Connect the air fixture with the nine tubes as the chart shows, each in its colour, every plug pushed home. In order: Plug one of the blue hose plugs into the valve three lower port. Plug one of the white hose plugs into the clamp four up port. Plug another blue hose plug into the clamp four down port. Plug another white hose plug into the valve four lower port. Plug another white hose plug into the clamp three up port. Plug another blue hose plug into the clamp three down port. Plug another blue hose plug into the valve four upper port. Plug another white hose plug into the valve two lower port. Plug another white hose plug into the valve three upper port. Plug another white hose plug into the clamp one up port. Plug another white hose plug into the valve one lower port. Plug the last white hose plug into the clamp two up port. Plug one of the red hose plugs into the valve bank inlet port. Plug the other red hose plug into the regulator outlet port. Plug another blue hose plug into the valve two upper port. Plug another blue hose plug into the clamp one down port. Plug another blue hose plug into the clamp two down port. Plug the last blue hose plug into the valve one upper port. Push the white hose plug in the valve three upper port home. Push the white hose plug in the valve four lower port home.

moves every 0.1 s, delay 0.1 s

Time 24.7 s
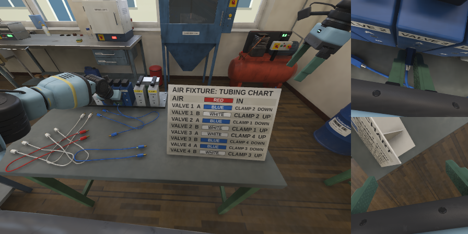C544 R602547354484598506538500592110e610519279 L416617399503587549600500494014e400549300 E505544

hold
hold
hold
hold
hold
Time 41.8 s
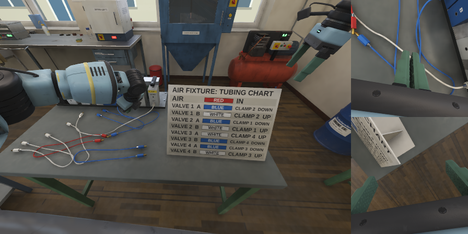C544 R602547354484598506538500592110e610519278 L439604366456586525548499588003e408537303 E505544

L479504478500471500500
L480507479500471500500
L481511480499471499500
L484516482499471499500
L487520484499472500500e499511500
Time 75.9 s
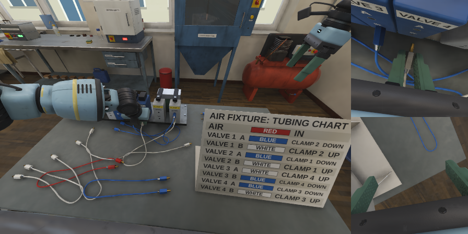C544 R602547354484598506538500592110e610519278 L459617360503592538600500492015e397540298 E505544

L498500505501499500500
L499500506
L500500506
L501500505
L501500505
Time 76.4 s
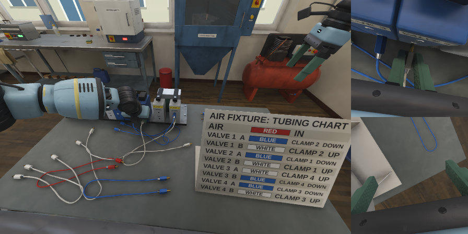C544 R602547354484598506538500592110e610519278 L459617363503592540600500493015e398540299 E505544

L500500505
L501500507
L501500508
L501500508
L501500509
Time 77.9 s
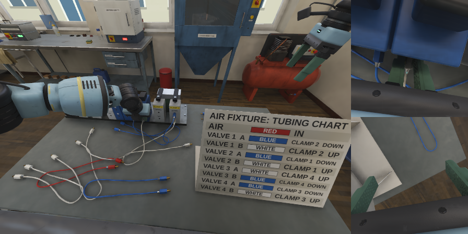C544 R602547354484598506538500592110e610519278 L459617366503593538600500492015e400541300 E505544

hold
L501501501502500500500
L501501499
hold
hold
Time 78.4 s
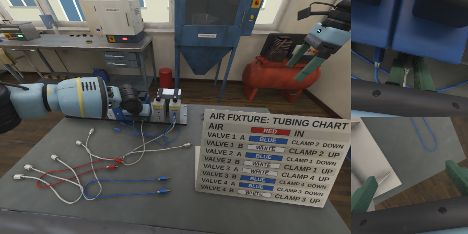C544 R602547354484598506538500592110e610519278 L459617366503592540600500492015e400541300 E505544

hold
L501500499500500500512
hold
hold
hold
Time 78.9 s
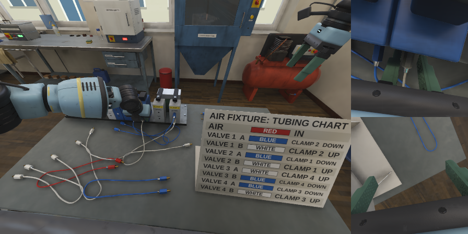C544 R602547354484598506538500592110e610519278 L459617365503592540600500492027e400541300 E505544

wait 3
L500495498
L499489495
L500478490
L501470485500501500480e490482493
L513472482500508499500e494484495
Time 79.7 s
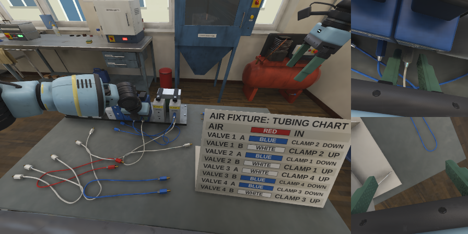C544 R602547354484598506538500592110e610519278 L459612363503592540600500492027e398539298 E505544

L528482480501516499500e501490499
L543491479501523499500e509495504
L552498478501528499500e515500508
L555502477501530499500e519503510
L555501477502530499500e522503511
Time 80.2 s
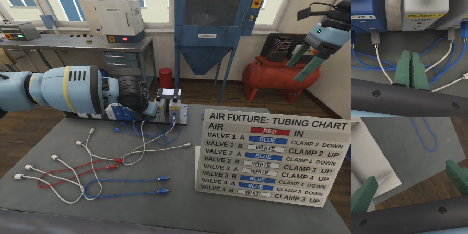C544 R602547354484598506538500592110e610519278 L473603354515591539594499465003e400534299 E505544

L554500476502531499500e525503511
L553503475502531499500e527506511
L551508478502530498500e527510510
L546517479501530498500e528518510
L536525483501526498500e522521507
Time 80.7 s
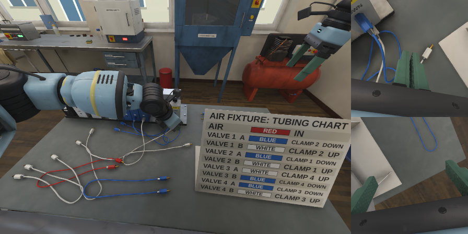C544 R602547354484598506538500592110e610519278 L506605339538589524554500416003e413537305 E505544

L524533488501520499500e518524505
L513528493500513499500e511520503
L504519497
L500508500
hold
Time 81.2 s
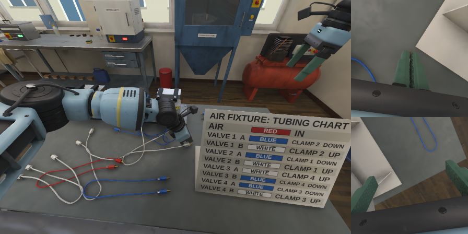C544 R602547354484599506538500592110e610519278 L517618333546588511525499403003e422547307 E505544

hold
hold
L497503500
L494506498501499500528
L493508497
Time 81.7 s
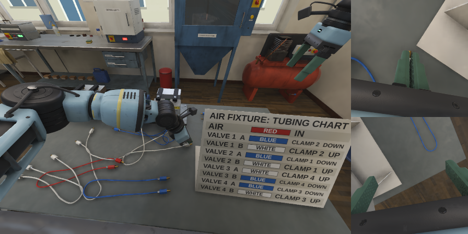C544 R602547354484598506538500592110e610519278 L517620333546588512525500403003e421547307 E505544

L494507498500499500500
L496505499
L499503500
L500506500
L500510500
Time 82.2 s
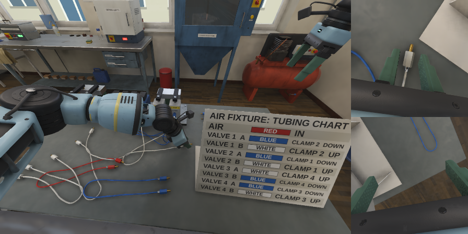C544 R602547354484598506538500592110e610519278 L515623332546588512526500403031e419549307 E505544

L500510500
L500508500
L500505500
hold
hold
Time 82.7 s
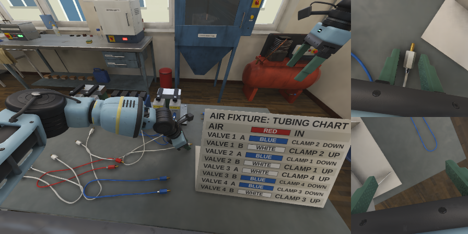C544 R602546354484598506538500592110e610519278 L515626333546588512526500403031e420551307 E505544

L500503500500500501469
hold
hold
hold
hold
hold
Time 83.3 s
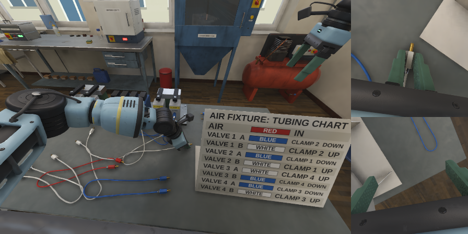C544 R602546354484598506538500592110e610519278 L515626332546588512526500403015e420551307 E505544

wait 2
L500501502
L500495502
L500486501e498489500
L499471500500499499500e495481499
L497461501500496500500e492477498
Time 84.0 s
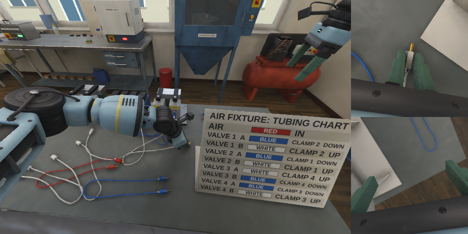C544 R602547354484598506538500592110e610519278 L515624332545588512526500403015e420549307 E505544

L491461505500489500500e489475497
L484466510499480500500
L476475515499474500500
L469485518500470500500
L464494519500469500500
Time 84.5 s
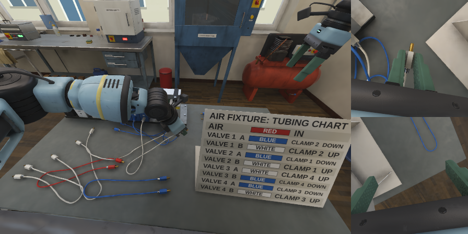C544 R602547354484598506538500592110e610519278 L509606336541588522547500412015e413537305 E505544

L463499520500469500500e484495494
L463507519500469500500e490499496
L466513518500469500500e494504498
L470521516500469500500
L475526514500471500500
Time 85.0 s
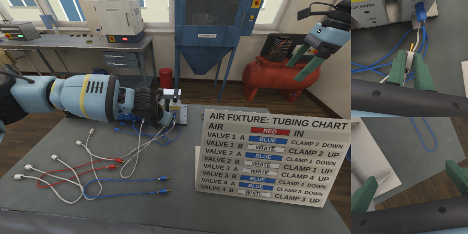C544 R602547354484598506538500592110e610519278 L488607347520588543591500458015e407536302 E505544

L484524515500479500500
L491518516500487500500
L496510512500494500500
L499505508
L501502504
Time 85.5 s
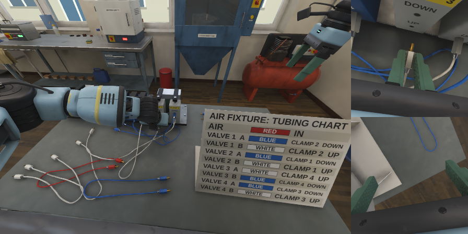C544 R602547354484598506538500592110e610519278 L480617355504588547600500491015e409543304 E505544

hold
hold
hold
L499499501
L499499504
L498499505501500500500
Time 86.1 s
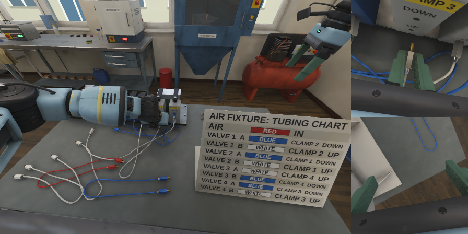C544 R602547354484598506538500592110e610519278 L480618356504588547600500491015e410544304 E505544

L498499505
L498499505
L499499505e502497501
L500499505e502497501
L500499506501500500500e502499501
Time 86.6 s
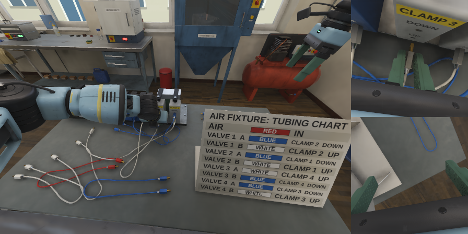C544 R602547354484598506538500592110e610519278 L479617359504588547600500491015e410543304 E505544

L500499506
L500500505
L500500505
L501500506
L501500507
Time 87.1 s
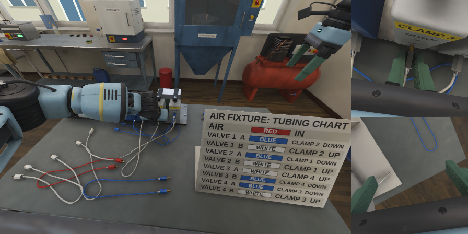C544 R602546354484598506538500592110e610519278 L479617362504588548600500491015e411543304 E505544

L501500508
L501500508
L501500509
L501500511
L501500513
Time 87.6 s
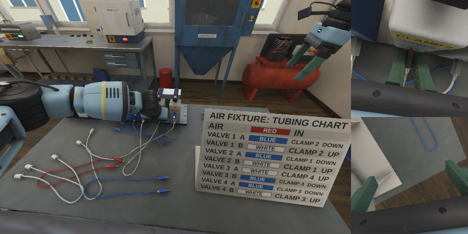C544 R602546354484598506538500592110e610519278 L479617364504588547600500491015e412543305 E505544

L502500513
L502500513
L502500516
L501501503500500500500
L500501503502500500500
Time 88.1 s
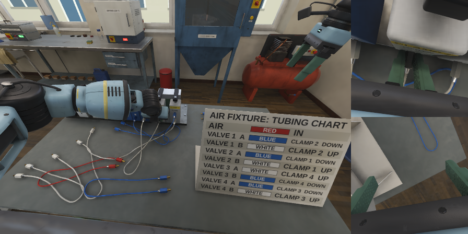C544 R602546354484598507538500592110e611519279 L479617365504589546600500491015e413544306 E505544

L501501503
hold
hold
hold
L501500501502499499500
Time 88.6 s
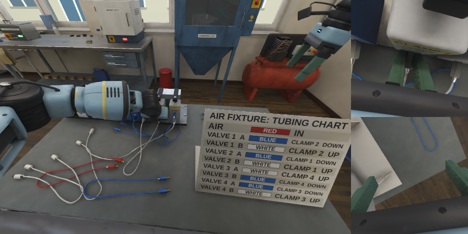C544 R602546354484598506538500592110e610519278 L479617364504588547600501491015e413544305 E505544

L501500499
hold
hold
hold
L500500499500500500512
hold
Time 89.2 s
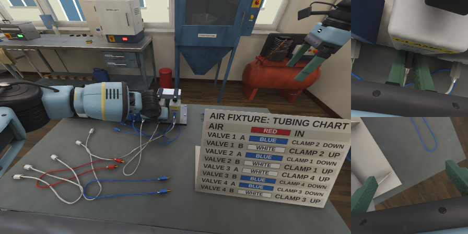C544 R602547354484598506538500592110e610519278 L479617364504587548600500492015e412544305 E505544

hold
hold
L500500500
hold
L500496498
L499490495
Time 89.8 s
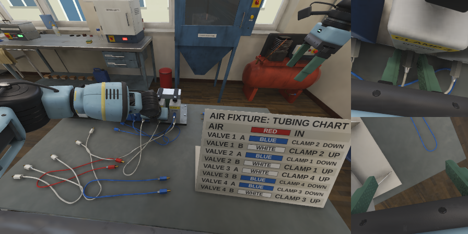C544 R602547354484598506538500592110e610519278 L479617363504587548600500492027e412544305 E505544

L499480490
L499470483e489480495
L487470484500495500480e485480493
L466482492500485500500e478488490
L449493498499477500500e476495489
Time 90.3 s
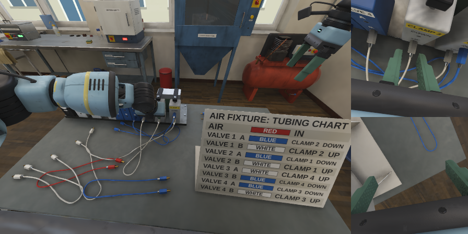C544 R602547354484598506538500592110e610519278 L475604357501587549600500498017e406537303 E505544

L440498502500472500500e476498488
L438500503500470500500e476500487
L438502502500469500500e479502488
L440507501500469501500e483505490
L444514501500470501500e488508493
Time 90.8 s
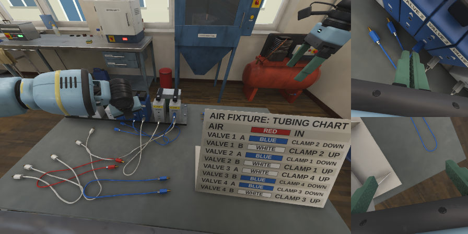C544 R602547354484598506538500592110e610519278 L442604358476587542586500551003e393536296 E505544

L454524501500473501500e494512497
L468533500501478500500e500516501
L482531500501486500500
L493521500500494501500
L499511500
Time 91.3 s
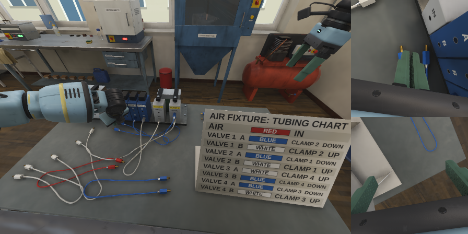C544 R602547354484598506538500592110e610519278 L423618358460587530560500580003e390543294 E505544

L501503500
hold
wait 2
L500502498
L500505497500500499532
L500506497
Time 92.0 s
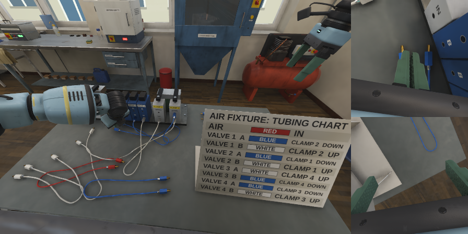C544 R602547354484598506538500592110e610519278 L423620358460587530560500580003e391545295 E505544

L500505497501500500500
L500503498
L500503499
L500506500
L500510500
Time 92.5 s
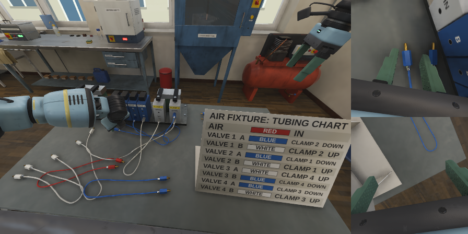C544 R602547354484598506538500592110e610519278 L423622356460587530560499580035e390546294 E505544

L500510500
L500508500
L500504500
L500502500
L500501500500500500465
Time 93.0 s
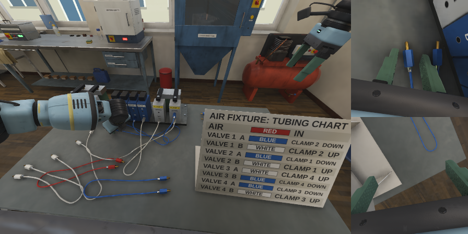C544 R602547354484598506538500592110e610519278 L423626356460586530560499580035e391548295 E505544

hold
hold
hold
hold
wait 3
L500494501
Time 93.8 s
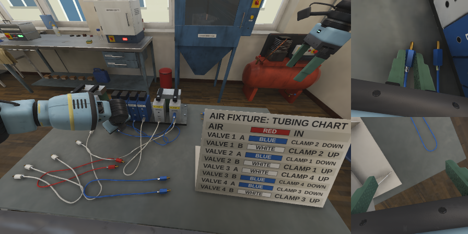C544 R602547354484598506538500592110e610519278 L423626356460586530560500580015e391548295 E505544

L500485501
L501472500500501500500e496484498
L503463499500502500500e495479497
L511458499500508500500e494480495
L521457499499516500500e497480496
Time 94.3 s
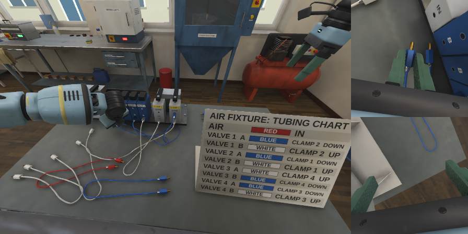C544 R602546354484598506538500592110e610519278 L424615356461586531561499579015e389542293 E505544

L534467498499522501500e504483501
L545478497500525501500e509488505
L553488496500526500500e513493508
L557494495500527500500e517494510
L558499494500527500500e520498512
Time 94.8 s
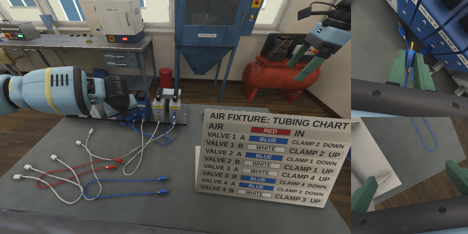C544 R602547354484598506538500592110e610519278 L444599355476587544588500548015e392534295 E505544

L558501494500527500500e521500512
L557506495500527499500e523503512
L552510496500525499500e522506511
L533514503500517500500e516508508
L515514510500509500500
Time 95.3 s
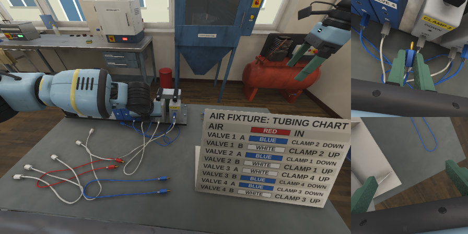C544 R602546354484598506538500592110e610519278 L475601352500587550600500500015e404535301 E505544

L505510511
L501506508500501499500
hold
L500500501
hold
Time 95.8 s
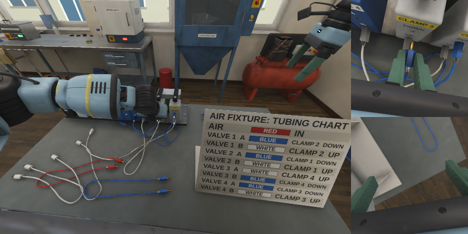C544 R602547354484598506538500592110e610519278 L479606356505587550600499491015e407538303 E505544

hold
hold
L500500501
L499500503
L498500505
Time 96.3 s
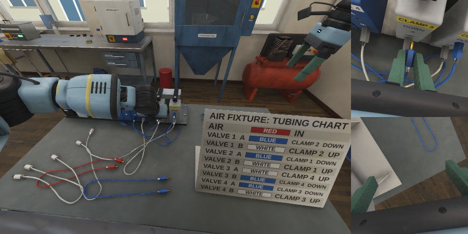C544 R602547354484598506538500592110e610519278 L479606357505587550600499491015e407538303 E505544

L498499506500501500500
L499499505
L500500505
L500500506
L500500506
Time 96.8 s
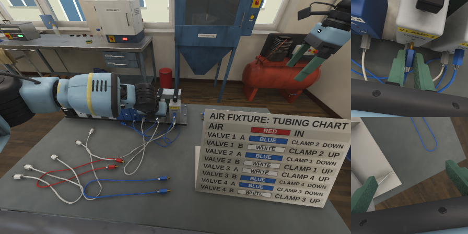C544 R602547354484598506538500592110e610519278 L479606360505587550600499490015e408538303 E505544

L501500505
L501500505
L501500506
L501500507501500500500
L501500509
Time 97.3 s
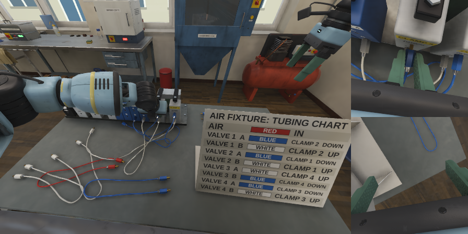C544 R602547354484598506538500592110e610519278 L479606362505587549600499490015e409539304 E505544

L501500509
L501500510
L501500512
L501500514
L501500512
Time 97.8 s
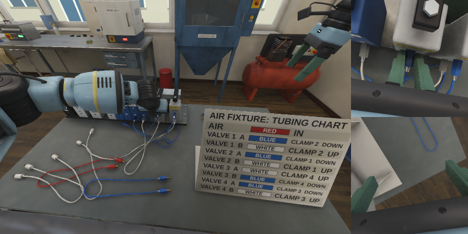C544 R602546354484598506538500592110e610519278 L479606364505587549600500490015e410539304 E505544

L501500515
L501500517
L500501503501500500500
L500501503502500499500
hold
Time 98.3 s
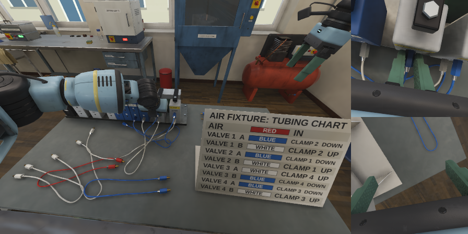C544 R602547354484598506538500592110e610519278 L479606364505588548600500490015e410539304 E505544

hold
hold
L501501504501500500500
L501500503502500500500
L500500501
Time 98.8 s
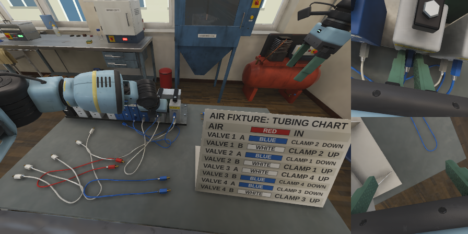C544 R602547354484598506538500592110e610519278 L479606364505588548600500490015e410539304 E505544

L500500499502500500500
hold
hold
hold
L500500499500500500512
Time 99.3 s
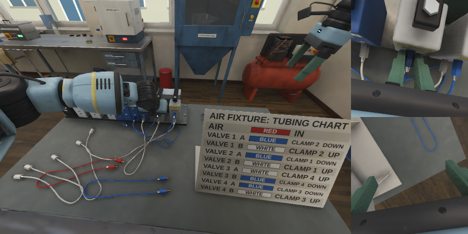C544 R602547354484598506538500592110e610519278 L479606364505586550600500490015e409539304 E505544

hold
hold
hold
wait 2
L500497499
L500491495
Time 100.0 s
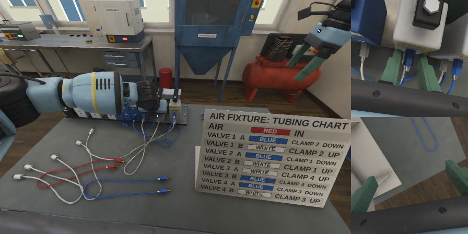C544 R602547354484598506538500592110e610519278 L479606363505586550600500490027e409539304 E505544

L496485491500501500473
L488481488500502500500
L477484489500505500500e473490487
L460496493500509500500e460496479
L448507497499512500500e453504473
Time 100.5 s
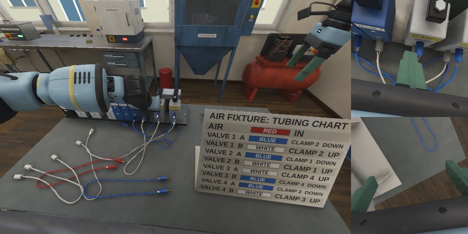C544 R602547354484598506538500592110e610519278 L471598358508586550599500484000e401535300 E505544

L444512499499513500500e453508469
L446516500500513500500e458510468
L451521499500513500500e466511470
L459527500500512500500
L475531504500509500500
